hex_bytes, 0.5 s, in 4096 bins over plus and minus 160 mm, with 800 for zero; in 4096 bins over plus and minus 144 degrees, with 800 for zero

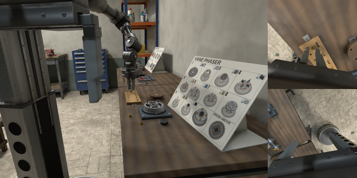R -108 56 200, 0 100 0, -99 0 10, 110. L -28 301 1085, 0 100 0, 78 0 -62, 22. Base. Camera 352, -1 27 96, 100 3 0

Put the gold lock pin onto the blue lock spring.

80080080080080080000080580489A801803800CCD800800800
